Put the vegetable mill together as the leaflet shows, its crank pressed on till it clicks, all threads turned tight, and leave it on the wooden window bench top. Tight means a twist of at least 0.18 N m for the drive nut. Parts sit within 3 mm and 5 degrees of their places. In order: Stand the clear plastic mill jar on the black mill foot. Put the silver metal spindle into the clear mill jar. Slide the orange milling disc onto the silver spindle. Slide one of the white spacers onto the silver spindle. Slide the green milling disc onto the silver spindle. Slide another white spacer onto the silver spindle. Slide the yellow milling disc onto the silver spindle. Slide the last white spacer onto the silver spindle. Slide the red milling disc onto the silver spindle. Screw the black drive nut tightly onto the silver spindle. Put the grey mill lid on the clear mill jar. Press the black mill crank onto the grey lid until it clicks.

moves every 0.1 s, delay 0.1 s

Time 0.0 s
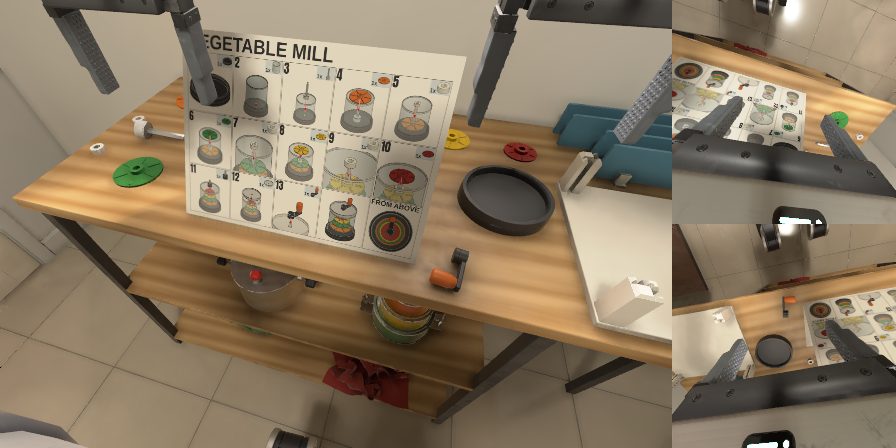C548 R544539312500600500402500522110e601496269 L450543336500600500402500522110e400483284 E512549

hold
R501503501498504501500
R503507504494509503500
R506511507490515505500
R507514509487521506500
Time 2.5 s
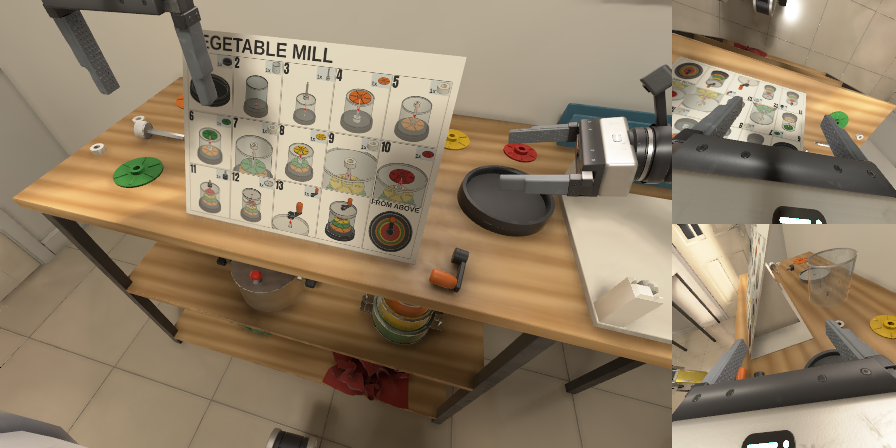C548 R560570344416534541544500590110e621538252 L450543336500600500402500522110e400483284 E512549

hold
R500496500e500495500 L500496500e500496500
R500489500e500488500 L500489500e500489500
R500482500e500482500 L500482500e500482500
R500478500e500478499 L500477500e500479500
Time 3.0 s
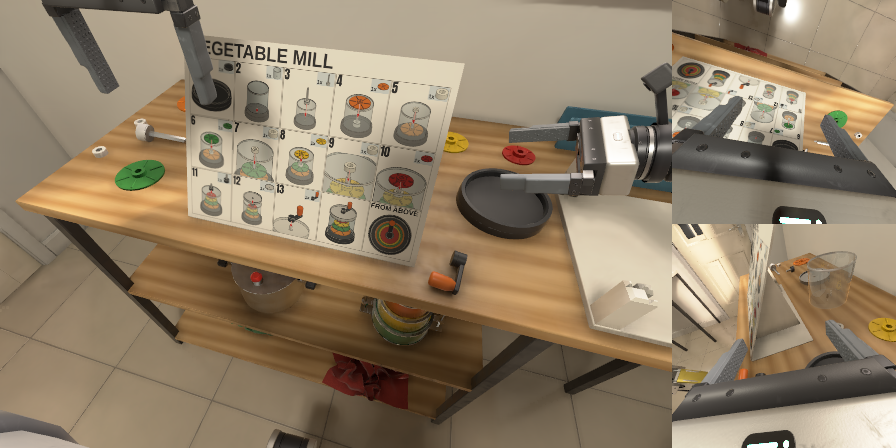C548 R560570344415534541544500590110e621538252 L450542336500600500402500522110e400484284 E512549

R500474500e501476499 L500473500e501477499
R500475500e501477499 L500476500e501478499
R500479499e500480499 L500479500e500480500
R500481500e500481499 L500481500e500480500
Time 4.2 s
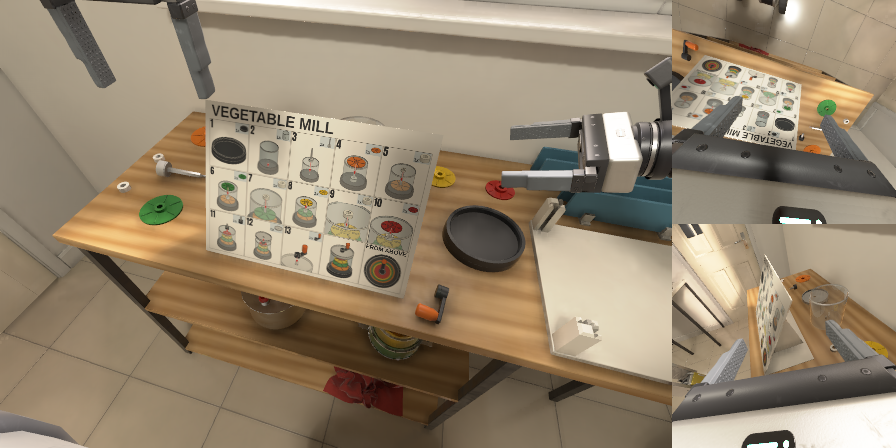C548 R560569344415534541544500590110e621538252 L450541336500600500402500522110e401484284 E512549

hold
hold
hold
hold
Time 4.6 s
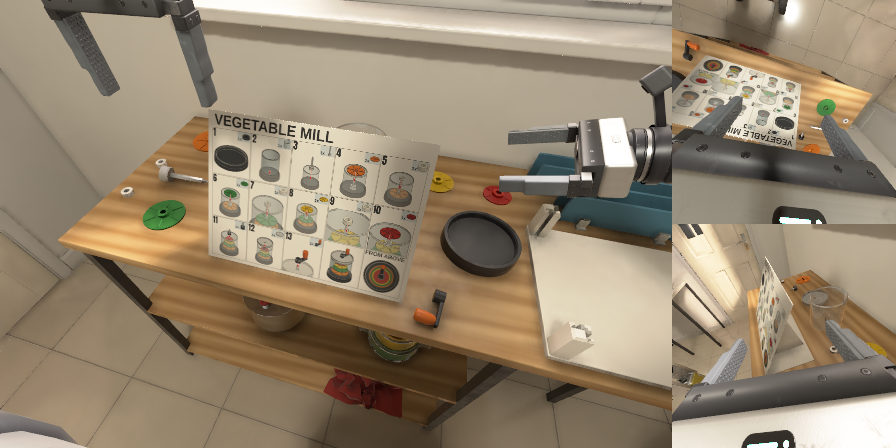C548 R560570344416534541544500590110e621538252 L450543336500600500402500522110e400483284 E512549

hold
L500499500
L498499500
L495498500501498500500
L491498500501497501500
L486497500501496501500e495499492
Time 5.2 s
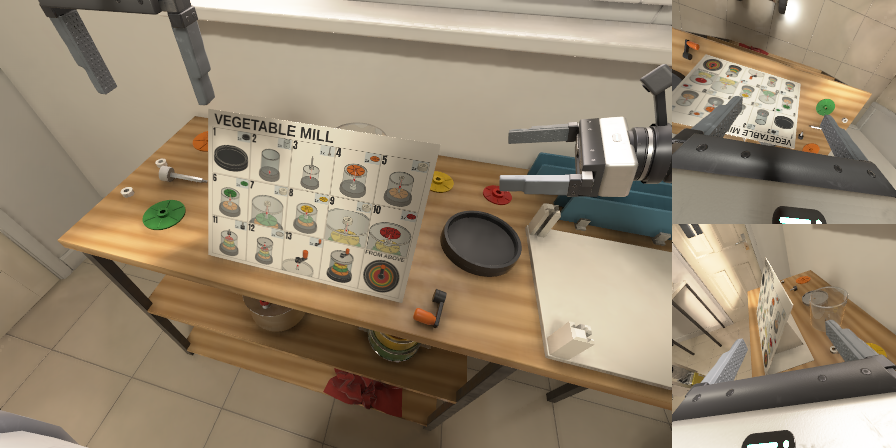C548 R560570344415534541544500590110e621537252 L449542336500600501402500521110e400483283 E512549

L482496500501494501500e493499488
L478495499502493501500e490501486
L475495497502492501500e488502484
L472496496502491500500e486503482
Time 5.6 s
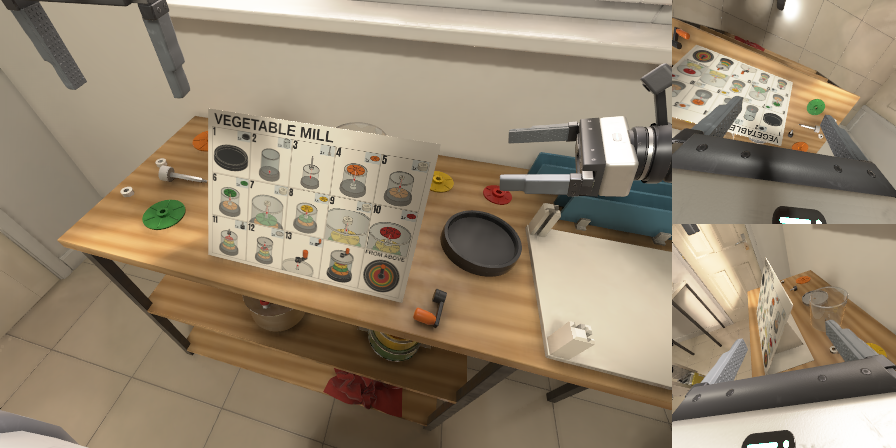C548 R560570344415534541544500590110e621537252 L442541336499600503401498513110e396483279 E512549

L469497495502491500500e485505481
L468498493502490500500e484507480
L468500491501489500500e484509479
L468502490501489499500e484512479
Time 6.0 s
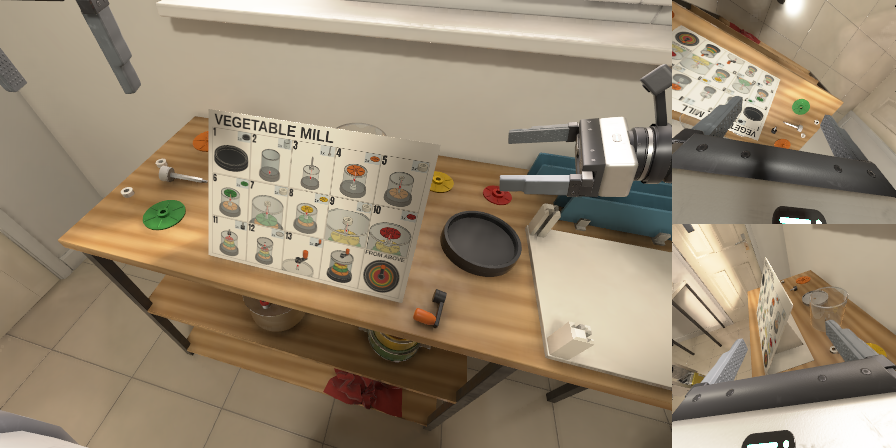C548 R560570344415534541544500590110e621537252 L430540334498600505400498500110e390486270 E512549

L469505489501490498500e484515479
L471508488500490497500e484517480
L475510487499490497500
L479513487499491497500
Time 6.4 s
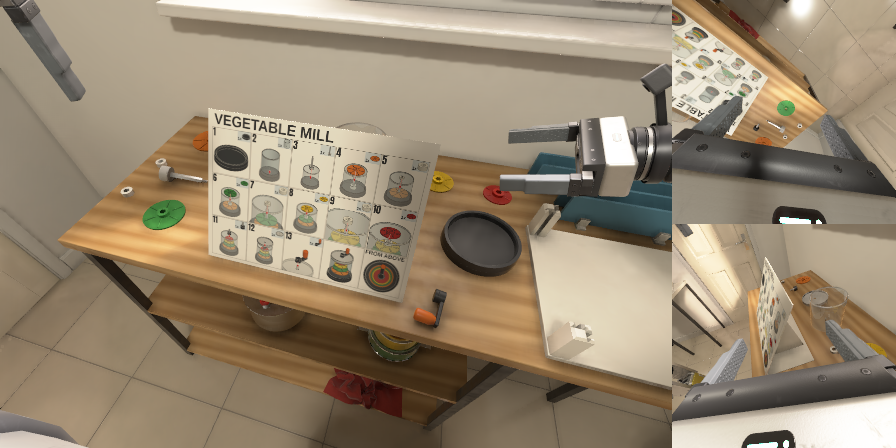C548 R560570344415534541544500590110e621537252 L415542329501600507402502482110e382492261 E512549

L483516487498492496500e485526487
L487518489498493495500e486528490
L492520490498495496500e488528493
L497520492498497496500e490529497
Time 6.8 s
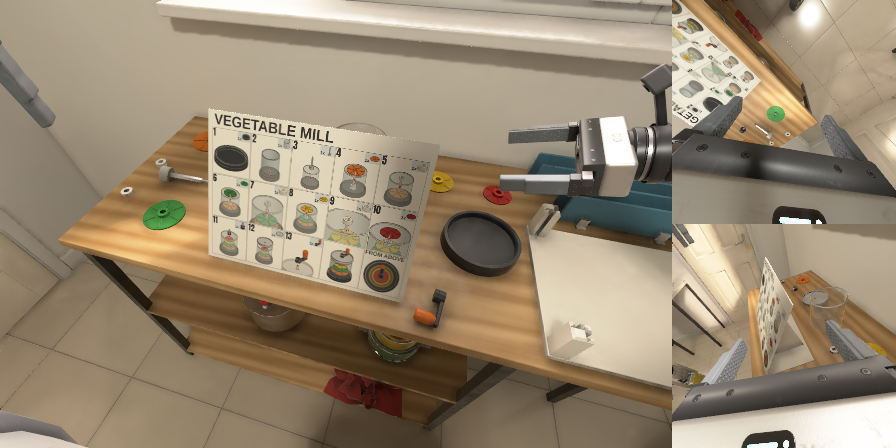C548 R560570344415534541544500590110e621537252 L407548324507600505405508470110e376503255 E512549

L502520494497498496500e492528501
L506520496497499497500e494527505
L509518497497501497500e495527507
L512516499498502498500e497524510
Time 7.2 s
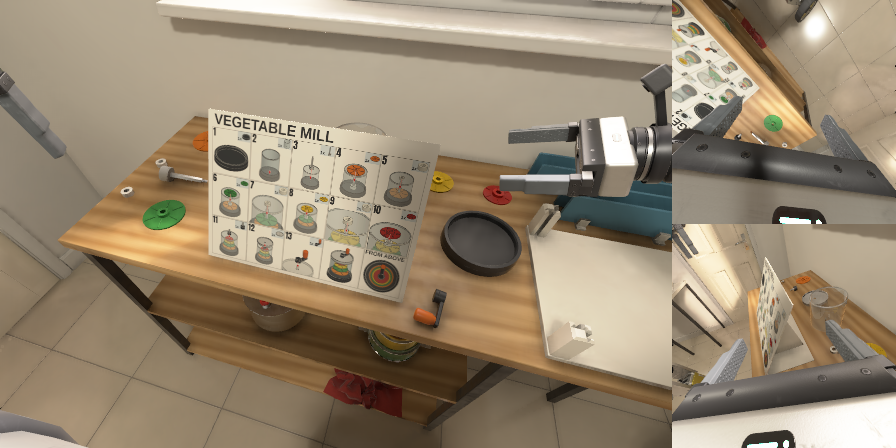C548 R560570344415534541544500590110e621537252 L408557321513599502407512467110e372515255 E512549

L514514501498503499500e498521512
L516512502498504500500e500518516
L516510503499504501500e501514516
L516508503500505502500e501512516
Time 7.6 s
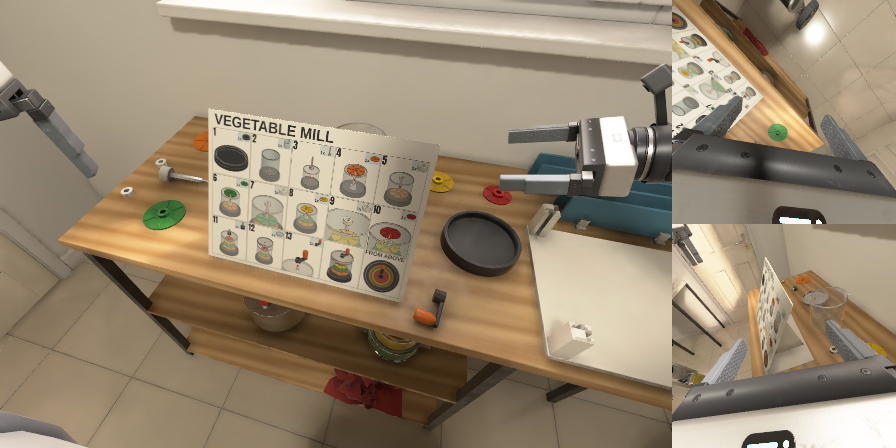C548 R560570344415534541544500590110e621537252 L413563321515599498406514469110e371525261 E512549

L516505504500505502500
L514504504500505502500
L513503503501505503500
Re501500500 L512501503501504504500e504502514
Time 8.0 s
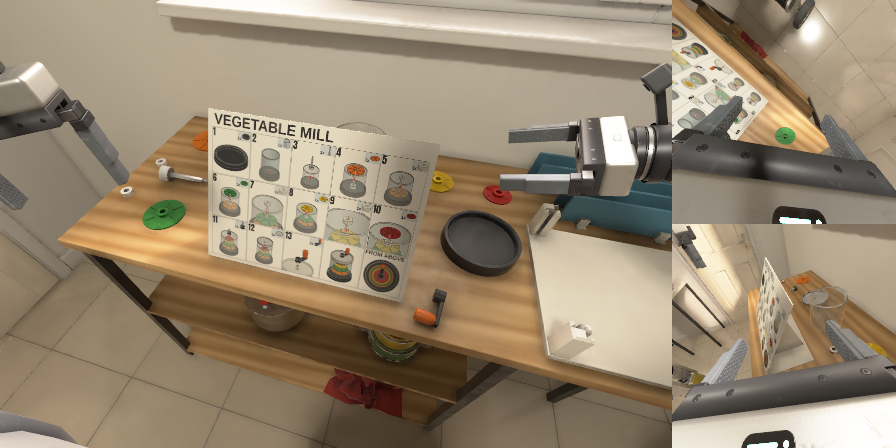C548 R560570344415534541544500590110e621537252 L421566322511599497403510477110e373529268 E512549

Re501500500 L510499504501504504500e504499514
Re501500500 L509499504501504504500e504498512
L507499503501503504500e505499510
Re501500500 L506499502501502503500e503498508
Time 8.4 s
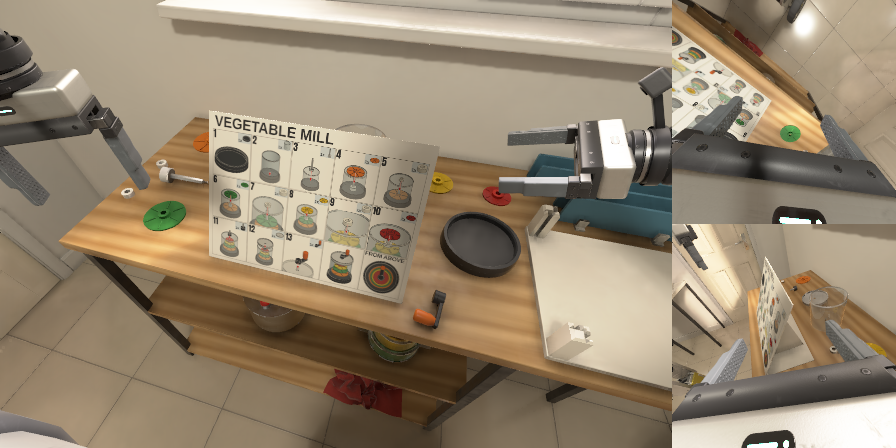C548 R560571344416534541544500590110e621538252 L425567324505600498401505484110e375530274 E512549

L505499501501502502500e503499506
L503498502501502502500e502499503
L502499501501501502500e501498503
hold
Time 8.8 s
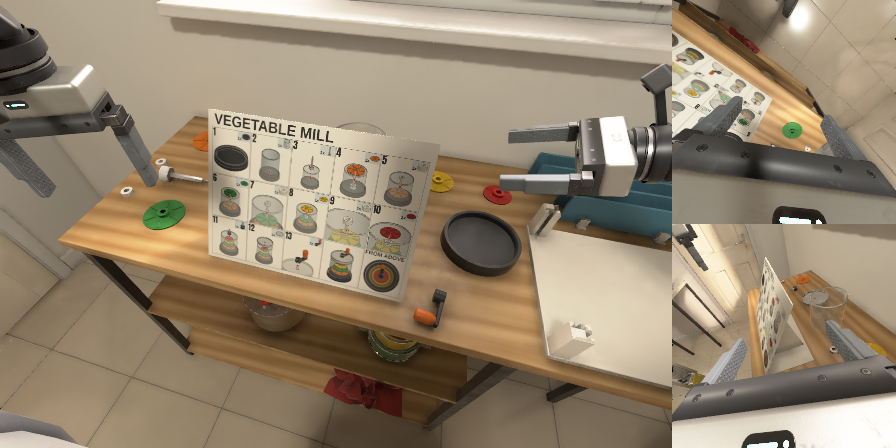C548 R560570344415534541544500590110e621538252 L427566325501600500401501487110e376529277 E512549

hold
L500500501500500500460
L500500501500500500460
L500500500500500500460
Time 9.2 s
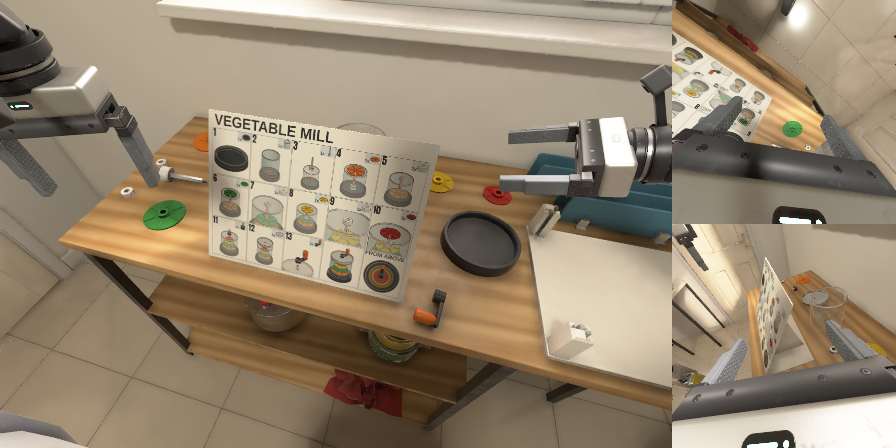C548 R560570344415534541544500590110e621538252 L428566325500600500401500487110e376529277 E512549

L500500500500500500460
L500500500500500500461
hold
hold
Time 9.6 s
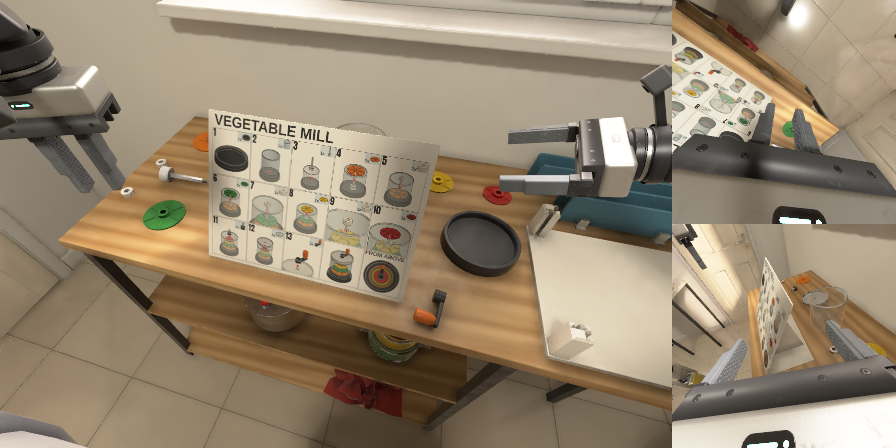C548 R560570344415534541544500590110e621538252 L428566325500600500401500487026e376529277 E512549

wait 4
B500500495
B499500486
B499500477
R501500499 B498500469
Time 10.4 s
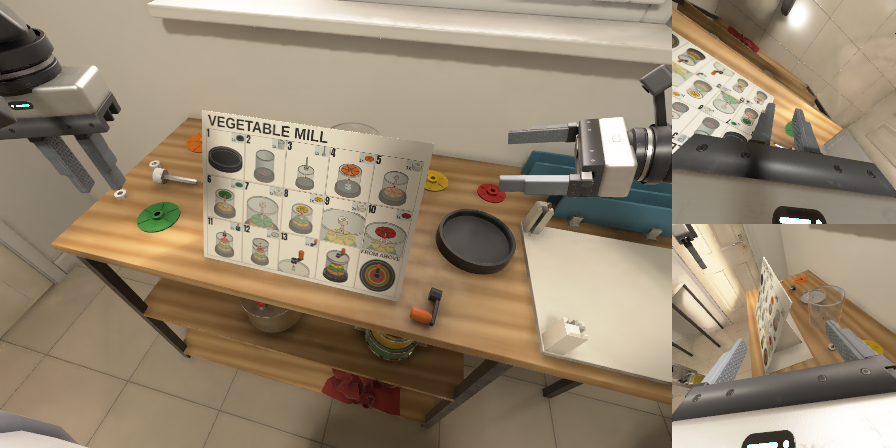C548 R560570344415534541544500590110e621538253 L428566325500600500401500487026e376529276 E512549

B498500460
R501500500 B497500452
R501500500 L501500500 B497500445
B496500439
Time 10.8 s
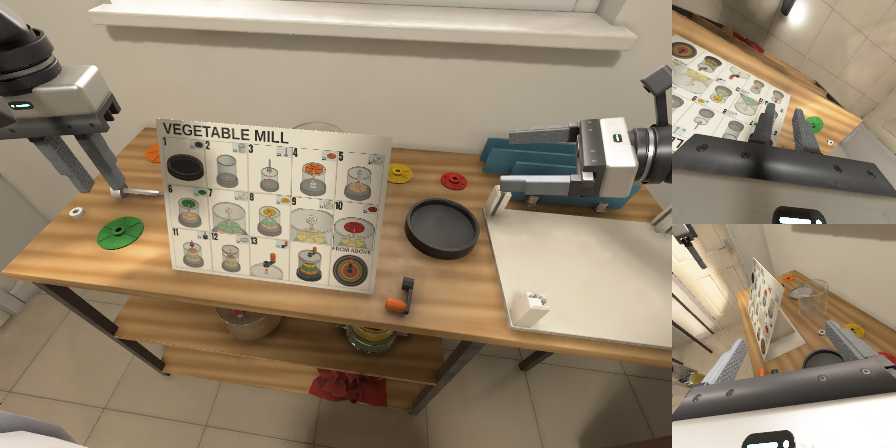C548 R560570344416534541544500590110e621538255 L428566325500600500401500487026e375529275 E512549

B496500433
R501500499500501500500 L500500500 B496501428
B496501425
B495500422
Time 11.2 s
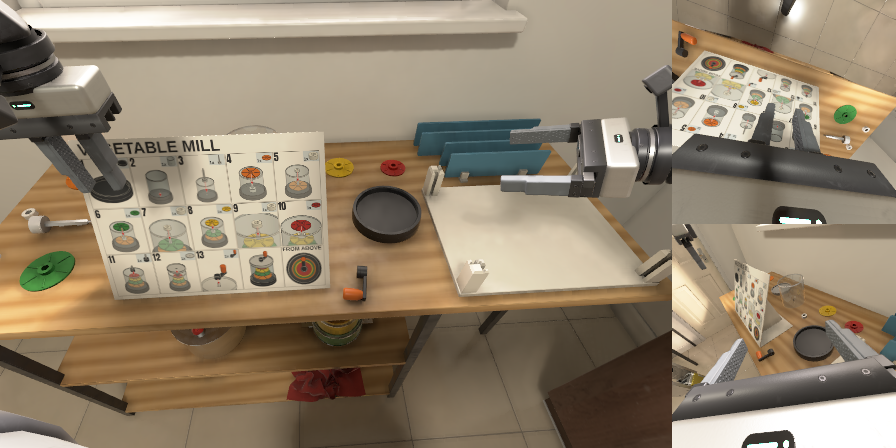C548 R560570344416534542545500589110e621538255 L428566325500600500401500487026e375529274 E512549

B495500420
L501499500 B495500419
B496500419
B496501420
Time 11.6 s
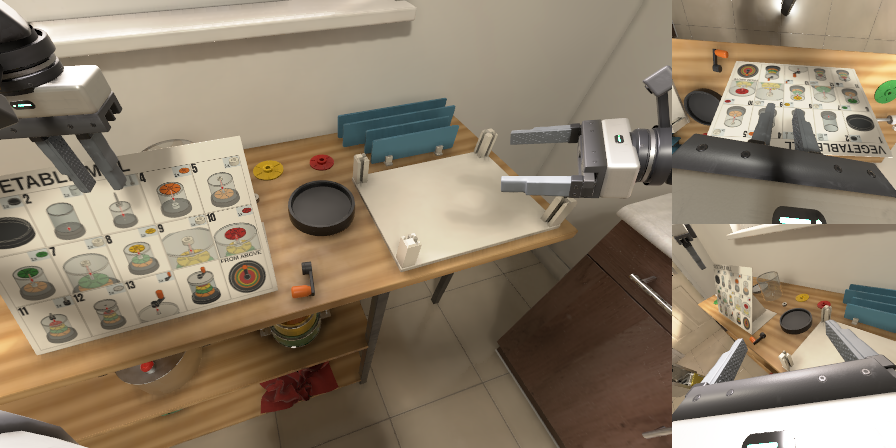C548 R560570344416534542545500589110e621538256 L428566325500600500401500487026e375529274 E512549

B495501422
B495500426
B496500430
B497500435
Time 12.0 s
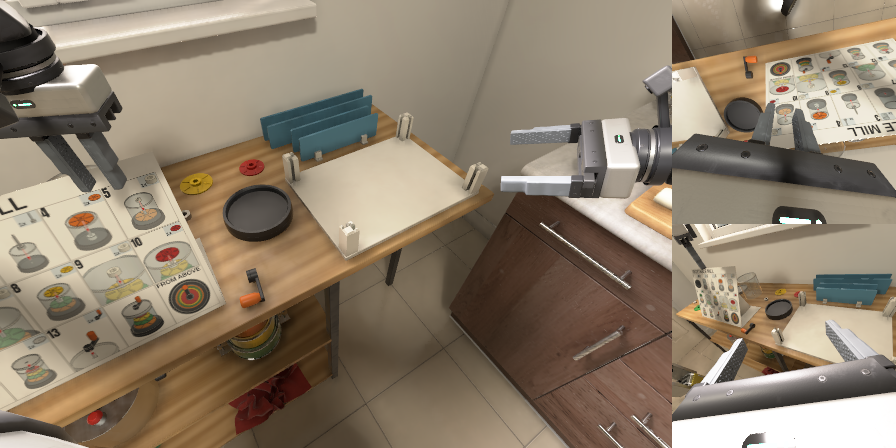C548 R560570344416534542545500589110e621538255 L428566325500600500401500487026e375529275 E512549

R499500501 B497500441
B497500447
L499500499 B497500455
B498500463
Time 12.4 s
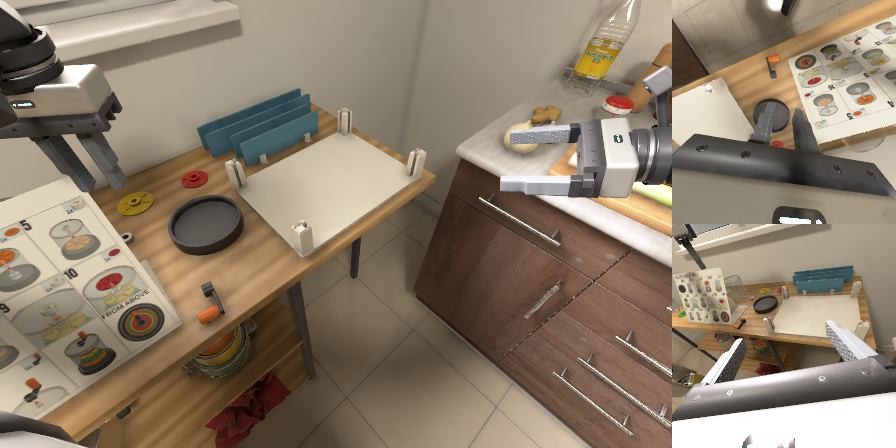C548 R560570344416534542545500589110e621538252 L428566325500600500401500487026e376529278 E512549

R499500500 B498500471
B499500480
R499500500 B499500489
R499500501500499500500 L499500500
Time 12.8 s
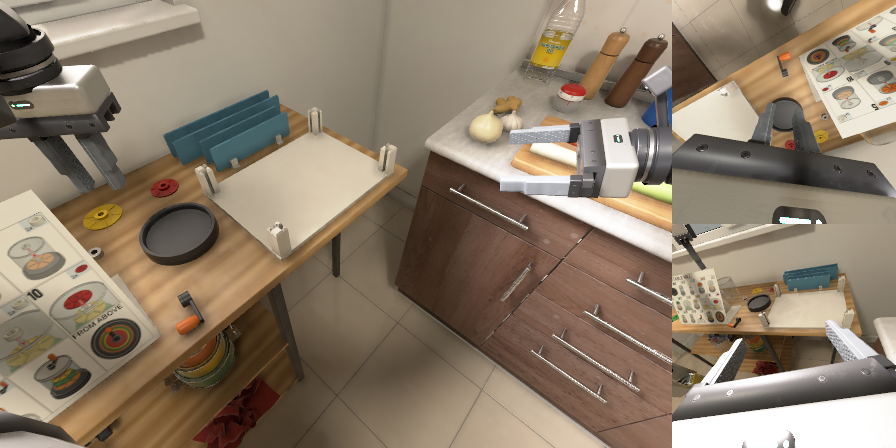C548 R560570344416534542545500589110e621538252 L428566325500600500401500487026e376529278 E512549

hold
hold
hold
hold
E506499
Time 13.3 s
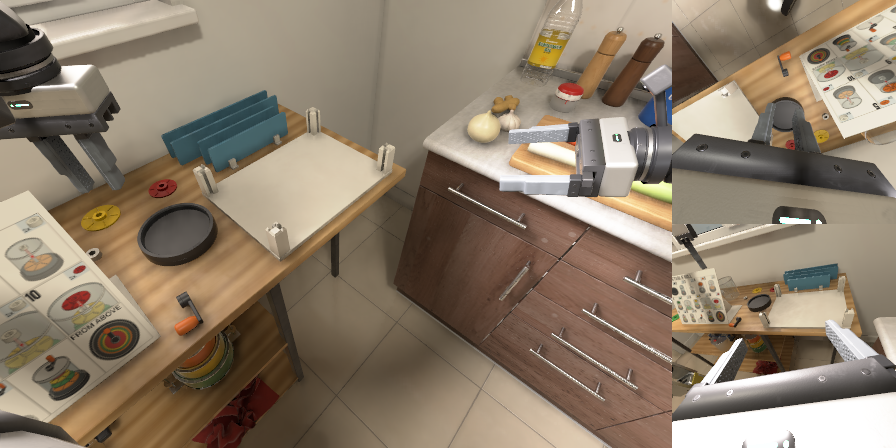C548 R560570344415534541544500590110e621538252 L427566325500600500401500487026e376529277 E512549

E528494
E560487
E593480
E618475
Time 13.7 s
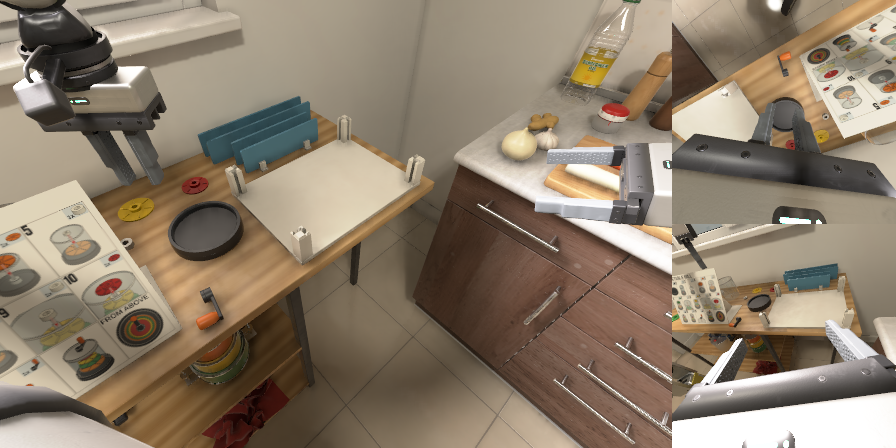C547 R571571337420534549553500585110e623538239 L437566331500600500400500497026e381529289 E518547

E629473
E625474
E604479
E570486
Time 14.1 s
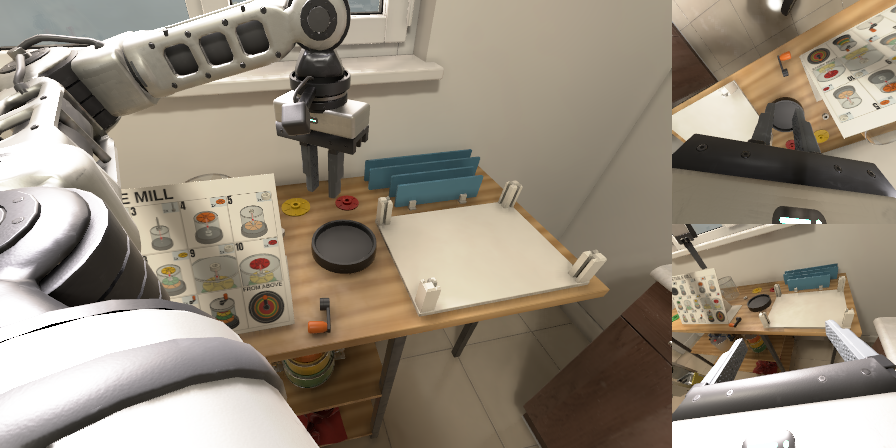C540 R616573278461534585591500542110e606540168 L502568347500600500415500553026e432532343 E551540

hold
hold
hold
hold
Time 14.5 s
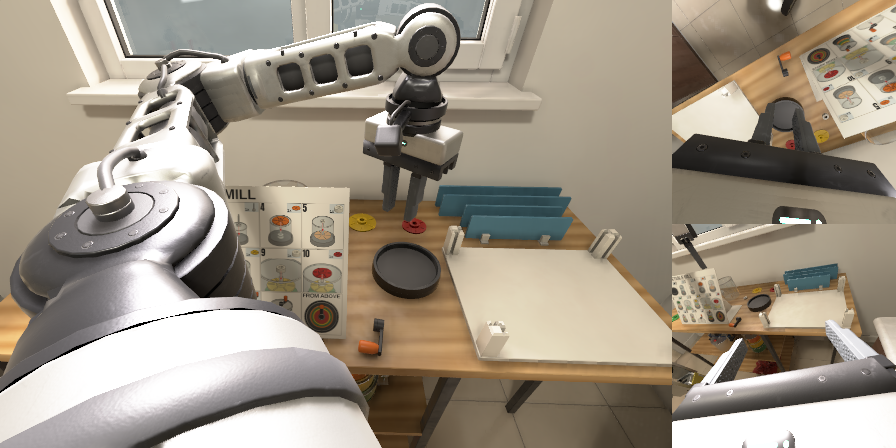C538 R623574256477534591597500525110e593541150 L522569345500600500426500567026e453532353 E562538

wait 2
L500500502
L497502510
L495504520
L492505530
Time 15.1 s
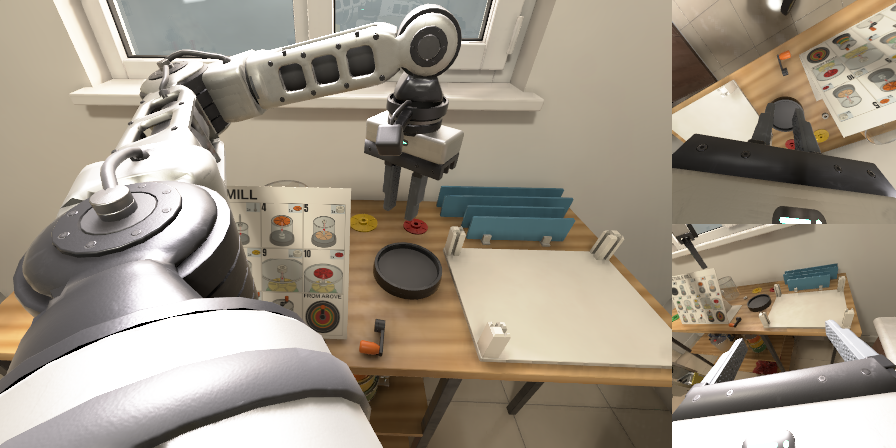C538 R623574256477534591597500525110e592541150 L523569345500600500426500567026e452532353 E562538

L490506538
L489507544
L489508547
L488508548
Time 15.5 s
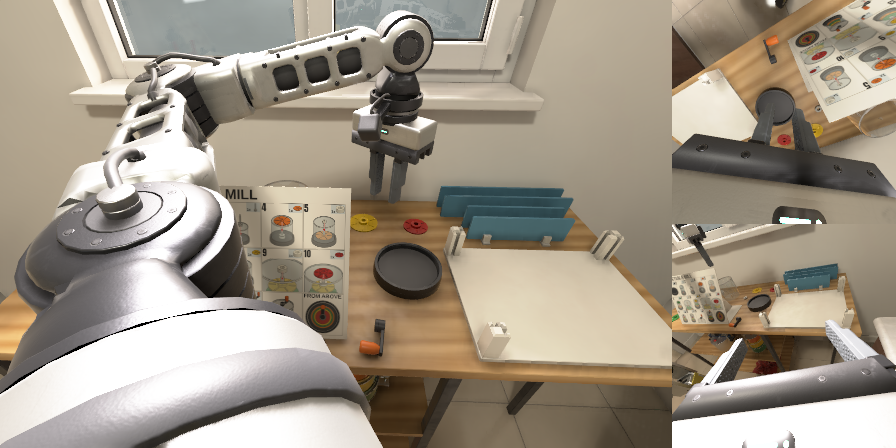C538 R623574256477534591597500525110e593541150 L518572362500600500426500567026e449533351 E562538

L486509546
L483512542
L479516538
L474520533
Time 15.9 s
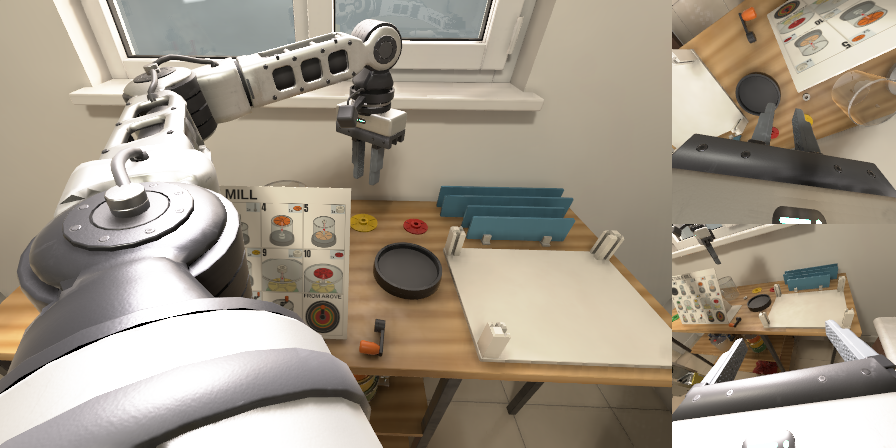C538 R623574256477534591597500525110e592541150 L512576382500600500426500567026e448534351 E562538

L470524529
L467526526
L465527524
L465527524500501500500
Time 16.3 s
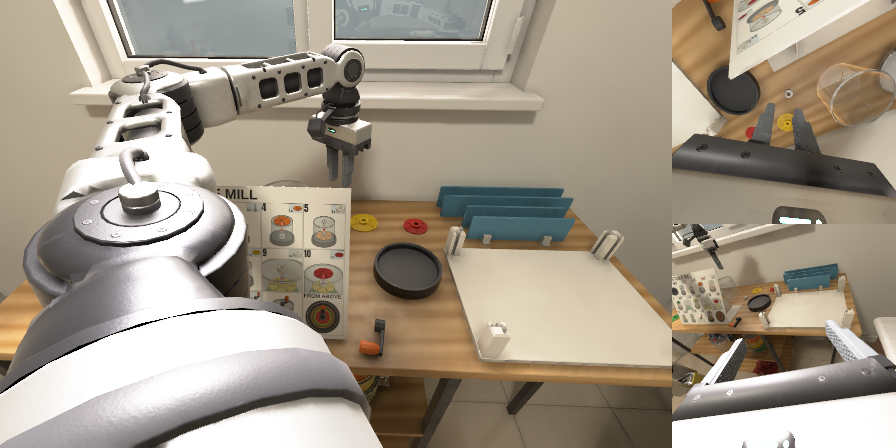C538 R623574256477534591597500525110e592541150 L500586395500600500426500567026e444534349 E562538

L466526524
L469524522
L474521518
L480516514
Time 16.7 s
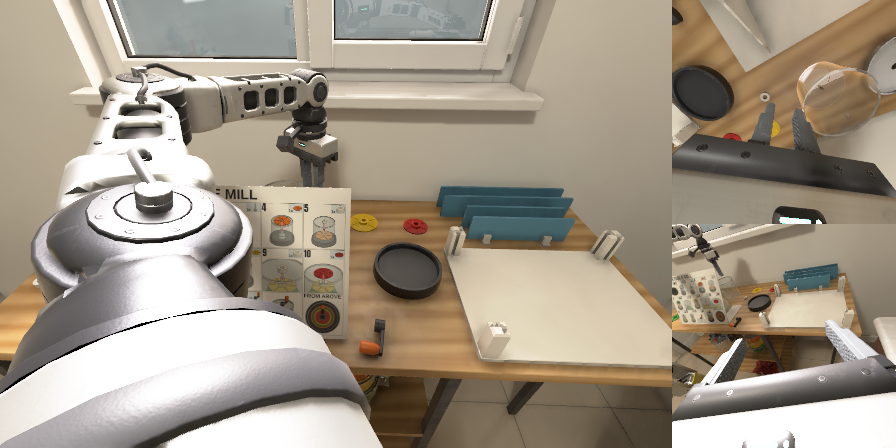C538 R623574256477534591597500525110e592541150 L485598406500600499427501568026e442534349 E562538

L486510510
L493505505
hold
hold
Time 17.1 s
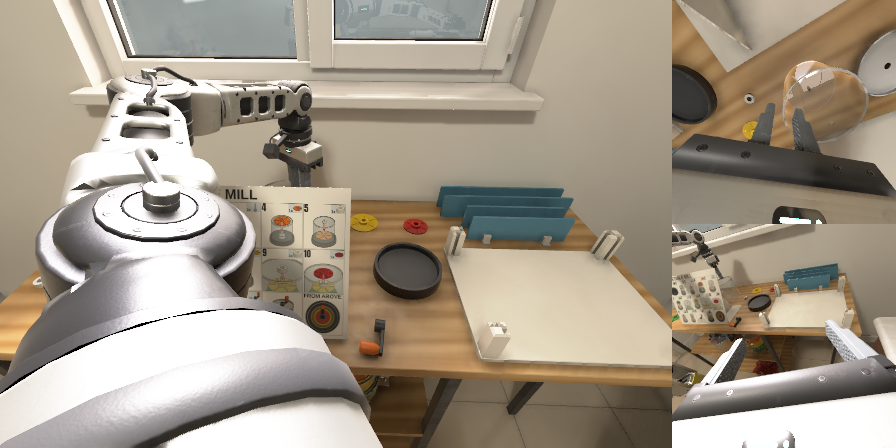C538 R623574256477534591597500525110e593541150 L478603410500600500427500568026e443535349 E562538

hold
L500507501
L500515501
L500521501
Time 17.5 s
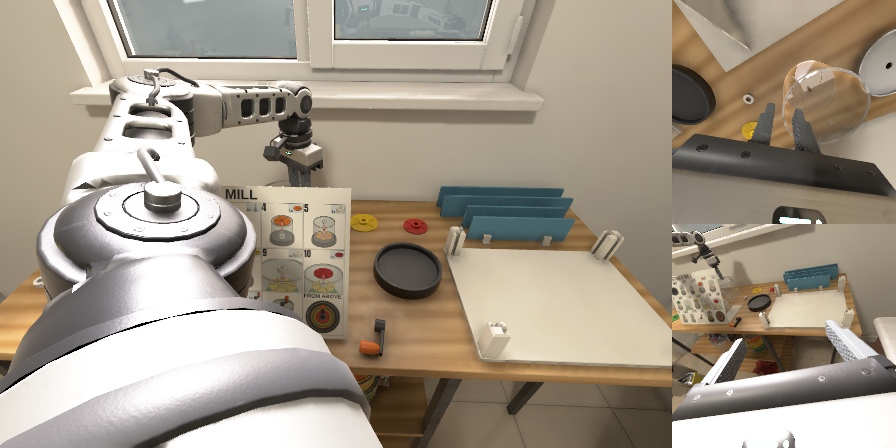C538 R623574256477534591597500525110e593541150 L478605411500600500427500568026e443535349 E562538

L501523501
L501523501
L500521501
L500517500
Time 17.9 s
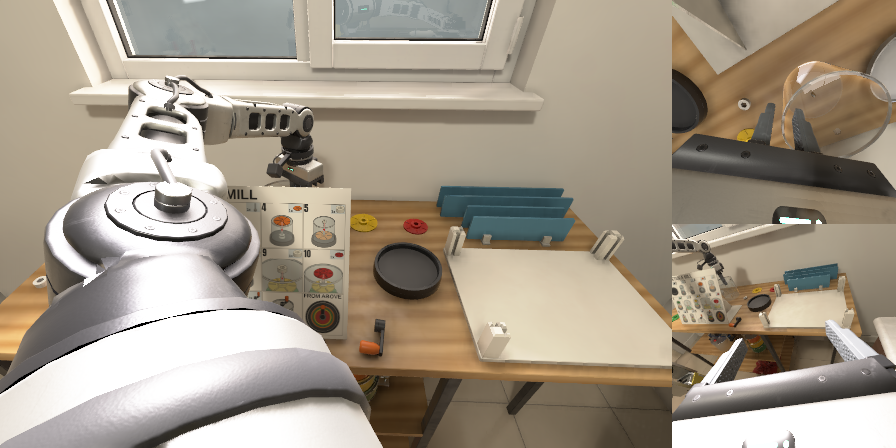C538 R623574256477534591597500525110e592541150 L479615411500600500427500568026e446537350 E562538

L500512500
L500506500
L500503500
hold
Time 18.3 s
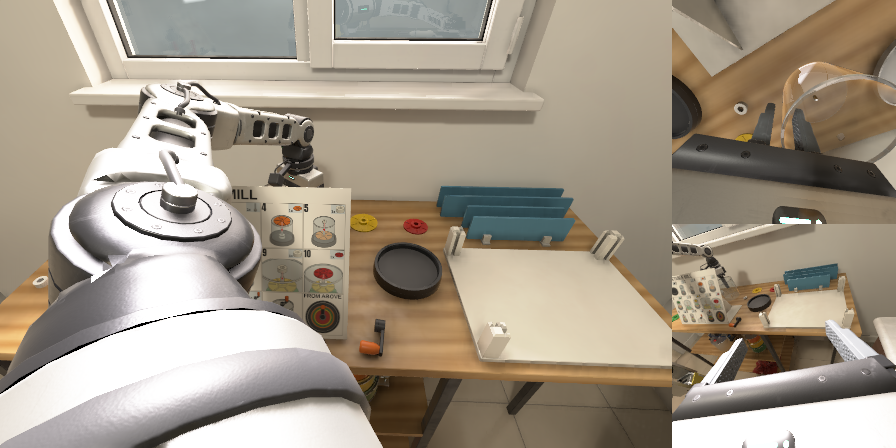C538 R623574256477534591597500525110e593541150 L479619411500600500427500568026e448538351 E562538

hold
L500499500500500500474
hold
L500500500
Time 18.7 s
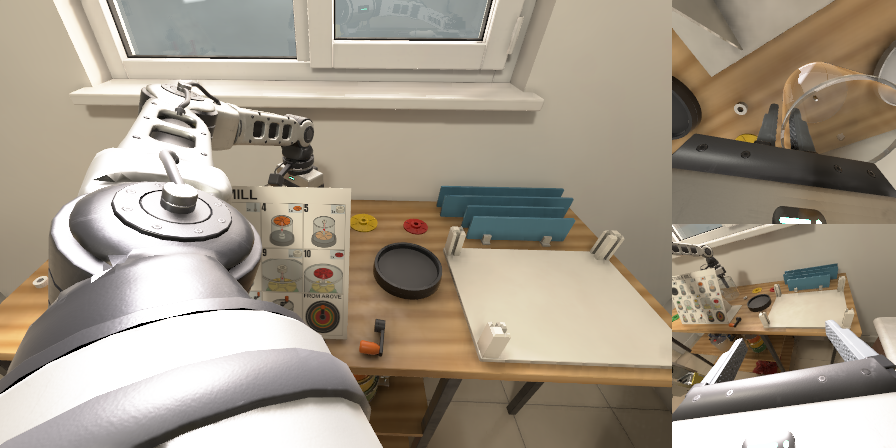C538 R623574256477534591597500525110e593541150 L479619411500600500427500568004e448538351 E562538

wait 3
L503494499
L508487497
L517481495
L526477492501499500500
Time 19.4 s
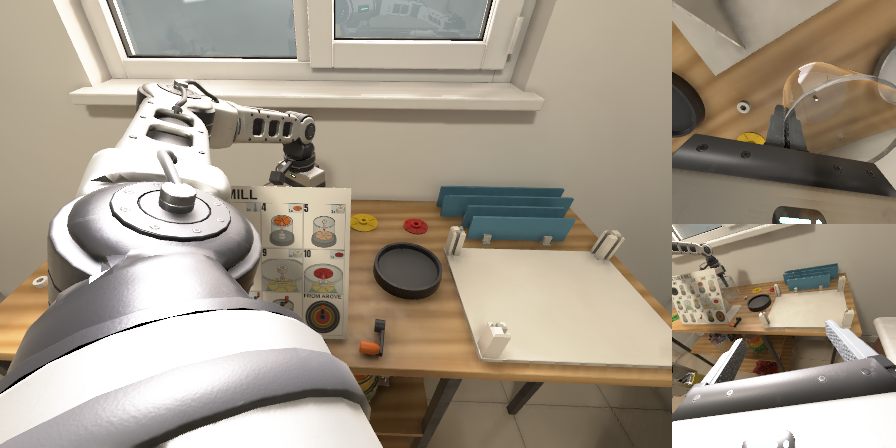C538 R623574256477534591597500525110e593541149 L480617410500600499427501568003e447538351 E562538

L536477489
L543479487500499500500
L547481485
L548484485500499501500
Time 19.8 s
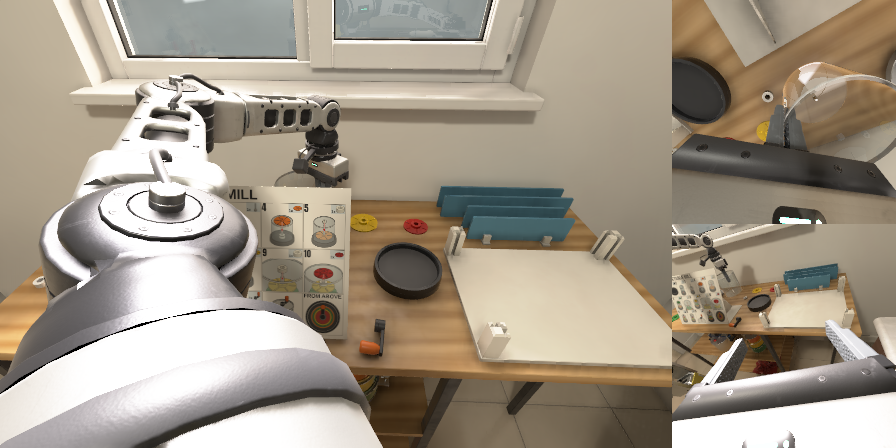C538 R623574256477534591597500525110e593541150 L495608406500600500426500567003e450537352 E562538

L549489485500498500500
L550495485500498500500
L549501485
L549506485500499500500
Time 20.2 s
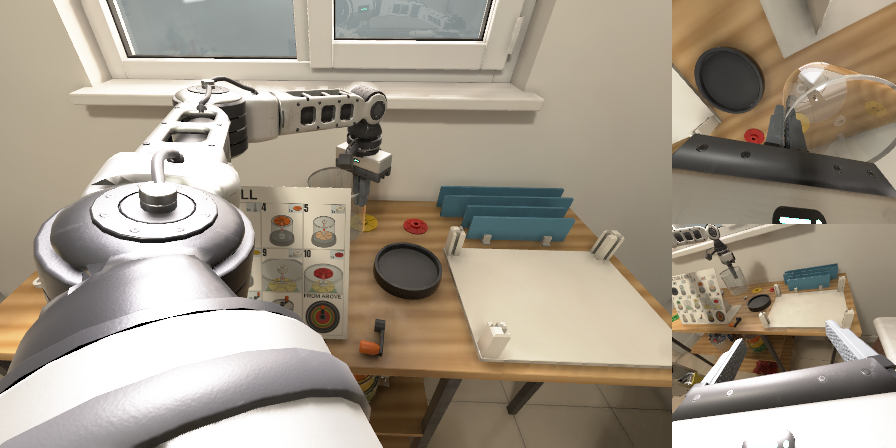C538 R623574256477534591597500525110e593541150 L513603400500600499424500565003e460539354 E562538

L546507485e534504503
L541507487501499500500
L531504490
L521503493
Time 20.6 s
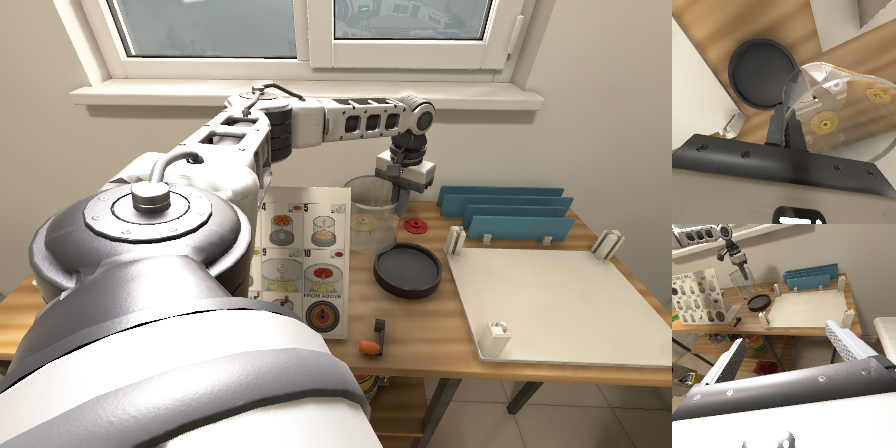C538 R623573256477534591597500525110e592541150 L536606392500600499423500564003e475541356 E562538

L510501497500500500500
L503500499
hold
hold
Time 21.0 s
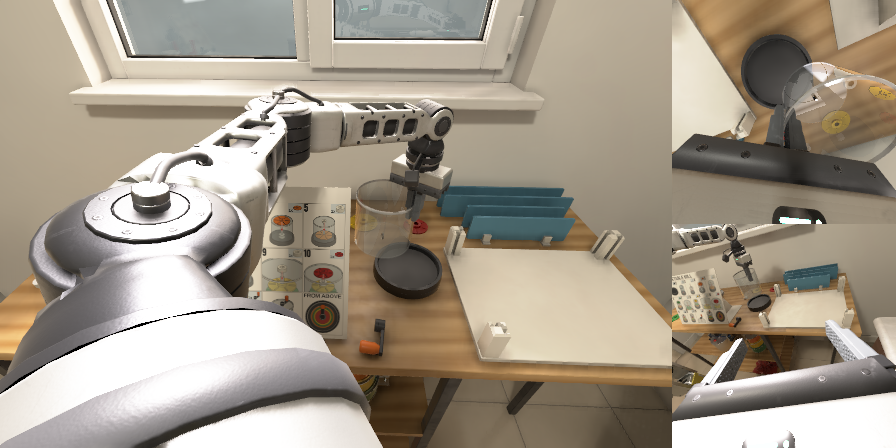C538 R623573256477534591597500525110e593541150 L542607391500600499423500564003e480542355 E562538

L505500494
L512500487
L518500479
L521501475500500501500
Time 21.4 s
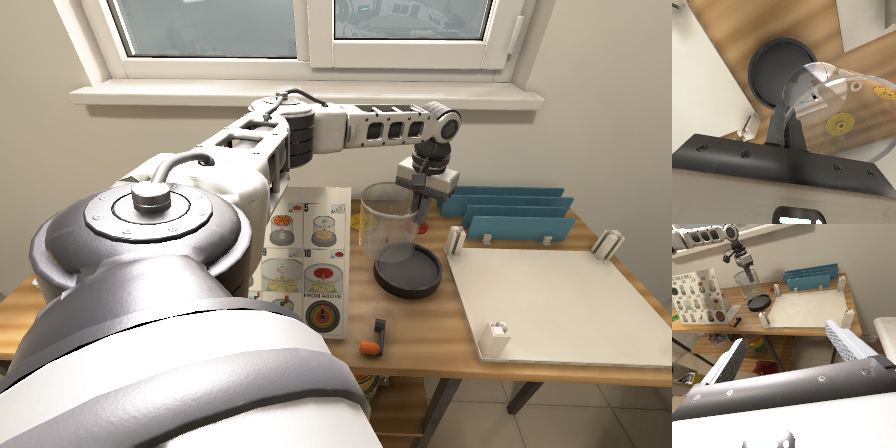C538 R623573256477534591597500525110e593541150 L544607388500600499423500564003e481543355 E562538

L522503474
L521505476
L515508481
L510510488
